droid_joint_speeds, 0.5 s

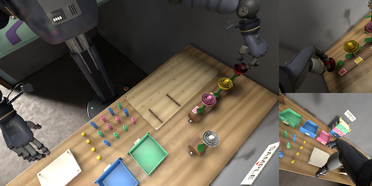R joints 43 82 -63 133 -142 59 -117, 430 -310 214, 0 0 -100, 100 0 0, 96, tips 15 -12 123, 21 106 124, 4 106 125, -13 107 122, -28 104 102. L joints 39 54 -19 64 62 -62 -12, 614 547 206, 0 -1 -100, -100 0 0, 9, tips 15 -34 124, 24 -58 125, 6 -59 125, -10 -43 56, -22 -42 51. Torso joints 820. Base. Camera 772 -32 742, -48 21 -85, 54 84 -10

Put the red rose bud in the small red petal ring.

[0.00, 0.00, 0.00, 0.00, 0.00, 0.00, 0.00, 0.00, 0.000, 0.000, 0.000, 0.000, 0.000, 0.000, 0.000, 0.000, 0.000, 0.000, 0.000, 0.000, 0.000, 0.000, 0.000, 0.00, 0.00, 0.00, -0.01, 0.00, 0.01, -0.01, 1.00, 0.000, 0.000, 0.000, 0.000, 0.000, 0.000, 0.000, 0.000, 0.000, 0.000, 0.000, 0.000, 0.000, 0.000, 0.000, 0.000, 0.000, 0.000, 0.000]
